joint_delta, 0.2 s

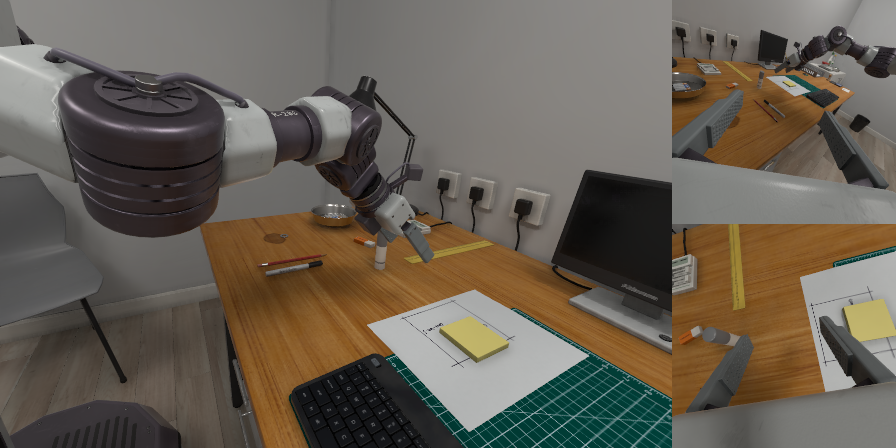R joints 63 41 -58 78 -53 -37 -84, 729 -283 114, 67 2 -74, 4 -100 0, 90. L joints 2 79 -61 142 27 2 -139, 370 144 206, 65 -76 -7, -76 -65 5, 104. Torso joints 668. Camera 346 -697 348, 45 83 -34, 89 -46 4

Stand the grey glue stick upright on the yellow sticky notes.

R510463500538464453553500
